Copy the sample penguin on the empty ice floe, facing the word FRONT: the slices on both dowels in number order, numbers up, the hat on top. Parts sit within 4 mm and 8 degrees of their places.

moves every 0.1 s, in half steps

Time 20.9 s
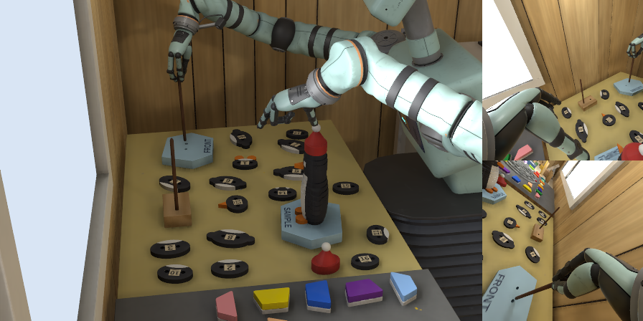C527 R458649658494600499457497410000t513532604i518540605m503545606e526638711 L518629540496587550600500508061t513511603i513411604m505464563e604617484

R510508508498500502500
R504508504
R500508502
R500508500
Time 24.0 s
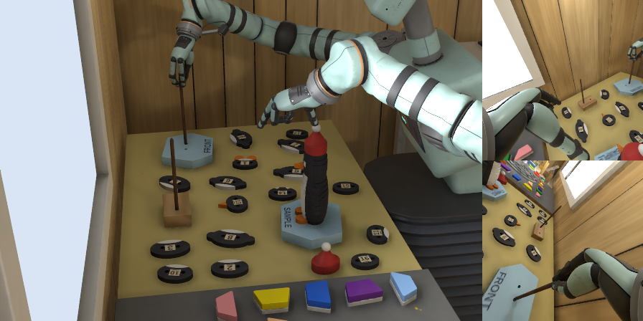C527 R459652659492600498457495410000t512532604i518540605m504545605e528641713 L519629540496587550600500508061t513511603i513411604m505464563e604617484

R498512498i499497499m500495498
R498510498t501508498
R500508500i499496498m500497499
R500504500
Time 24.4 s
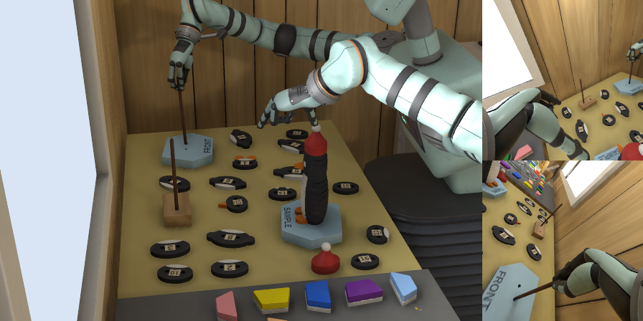C527 R458655659492600498457495410000t512534604i518541605m503543605e527642713 L518629540496587550600500508061t513511603i513411604m505464563e604617484

R502502500
hold
hold
R502490500
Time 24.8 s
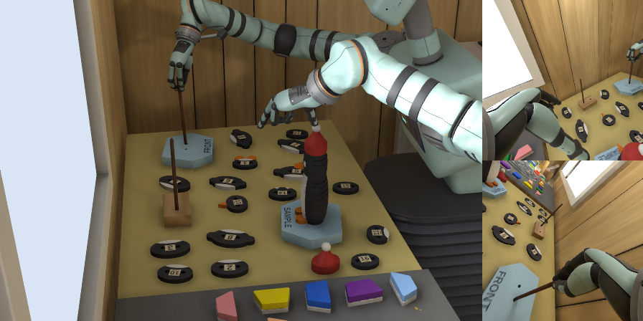C527 R458655658492600498457495410000t512534604i518541605m503544605e527642713 L519629540496587550600500508061t513511603i513411604m505464563e604617484

R502478500
R506472498
R510474494m501497499
hold
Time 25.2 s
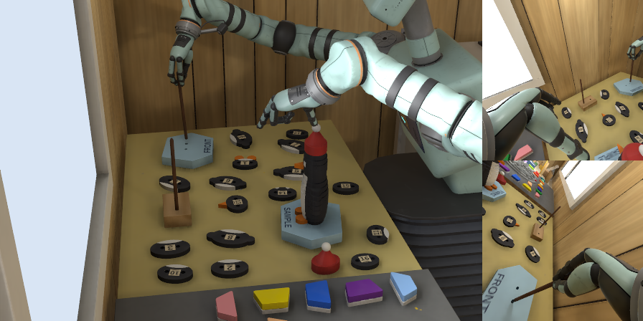C527 R459651658492600498457495410000t512534604i518541605m503544605e527640712 L518629540496587550600500508061t513511603i513411604m505464563e604617484

hold
hold
hold
hold
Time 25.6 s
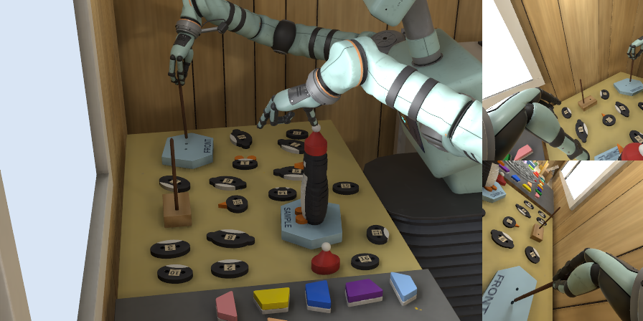C527 R459650658492600498457495410000t512534604i518541605m503544605e527640712 L518629540496587550600500508061t513511603i513411604m505464563e604617484

hold
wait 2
R504500506
R506502510498500502500
R506504510
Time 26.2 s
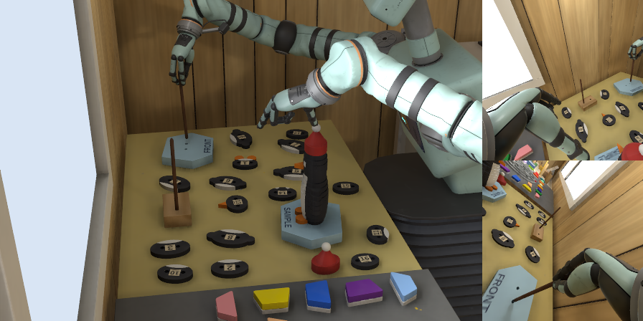C527 R459651659492600497457494410000t512534604i518541605m503544605e528640713 L518629540496587550600500508061t513511603i513411604m505464563e604617484

R506508508498500502500
R502510504
R498510500
R498510498
